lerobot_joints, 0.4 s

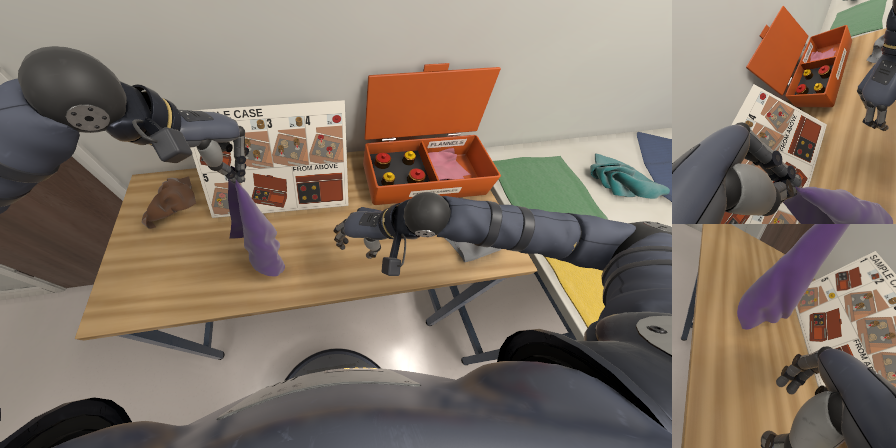R joints 43 53 -72 129 44 -55 20, 386 -95 974, 1 0 -100, 57 82 1, 50, tips 15 15 124, 24 79 126, 6 79 125, -10 40 66, -21 39 60. L joints 70 51 -56 126 74 -79 25, 455 119 1184, 0 0 -100, -71 71 0, 0, tips 15 -42 124, 24 -46 124, 7 -51 127, -10 -42 56, -22 -41 51. Torso joints 829. Base. Head -8 58. Camera 118 -9 1525, 52 -7 -85, -14 -99 0
{"right_j1.pos": 43.0, "right_j2.pos": 53.2, "right_j3.pos": -71.9, "right_j4.pos": 128.7, "right_j5.pos": 44.2, "right_j6.pos": -54.6, "right_j7.pos": 19.7, "right_grip.pos": 52, "right_thumb_x.pos": 14.9, "right_thumb_y.pos": 14.6, "right_thumb_z.pos": 124.2, "right_index_x.pos": 23.5, "right_index_y.pos": 79.2, "right_index_z.pos": 125.5, "right_middle_x.pos": 6.1, "right_middle_y.pos": 79.1, "right_middle_z.pos": 125.2, "right_ring_x.pos": -9.7, "right_ring_y.pos": 40.2, "right_ring_z.pos": 65.9, "right_little_x.pos": -21.2, "right_little_y.pos": 38.8, "right_little_z.pos": 59.7, "left_j1.pos": 69.6, "left_j2.pos": 50.6, "left_j3.pos": -55.8, "left_j4.pos": 126.1, "left_j5.pos": 74.0, "left_j6.pos": -78.6, "left_j7.pos": 25.0, "left_grip.pos": 0, "left_thumb_x.pos": 15.1, "left_thumb_y.pos": -42.3, "left_thumb_z.pos": 124.3, "left_index_x.pos": 24.3, "left_index_y.pos": -46.1, "left_index_z.pos": 124.3, "left_middle_x.pos": 6.6, "left_middle_y.pos": -51.0, "left_middle_z.pos": 127.0, "left_ring_x.pos": -10.0, "left_ring_y.pos": -42.4, "left_ring_z.pos": 56.1, "left_little_x.pos": -21.6, "left_little_y.pos": -41.5, "left_little_z.pos": 51.2, "t1.pos": 828.7, "forward.pos": 0.0, "left.pos": 0.0, "turn_left.pos": 0.0, "pan.pos": -7.9, "tilt.pos": 58.1}

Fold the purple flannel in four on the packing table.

{"right_j1.pos": 43.0, "right_j2.pos": 53.2, "right_j3.pos": -71.9, "right_j4.pos": 128.7, "right_j5.pos": 44.2, "right_j6.pos": -54.5, "right_j7.pos": 19.7, "right_grip.pos": 52, "right_thumb_x.pos": 15.0, "right_thumb_y.pos": 14.6, "right_thumb_z.pos": 124.3, "right_index_x.pos": 23.5, "right_index_y.pos": 79.4, "right_index_z.pos": 125.5, "right_middle_x.pos": 6.0, "right_middle_y.pos": 79.3, "right_middle_z.pos": 125.2, "right_ring_x.pos": -9.7, "right_ring_y.pos": 40.6, "right_ring_z.pos": 65.9, "right_little_x.pos": -21.0, "right_little_y.pos": 39.3, "right_little_z.pos": 59.5, "left_j1.pos": 69.6, "left_j2.pos": 50.6, "left_j3.pos": -55.8, "left_j4.pos": 126.1, "left_j5.pos": 74.0, "left_j6.pos": -78.5, "left_j7.pos": 25.0, "left_grip.pos": 0, "left_thumb_x.pos": 21.2, "left_thumb_y.pos": -83.4, "left_thumb_z.pos": 98.9, "left_index_x.pos": 15.9, "left_index_y.pos": -27.9, "left_index_z.pos": 114.2, "left_middle_x.pos": 2.8, "left_middle_y.pos": -27.2, "left_middle_z.pos": 111.2, "left_ring_x.pos": -10.1, "left_ring_y.pos": -42.7, "left_ring_z.pos": 56.0, "left_little_x.pos": -21.3, "left_little_y.pos": -41.5, "left_little_z.pos": 51.1, "t1.pos": 828.7, "forward.pos": 0.0, "left.pos": 0.0, "turn_left.pos": 0.0, "pan.pos": -7.9, "tilt.pos": 58.0}
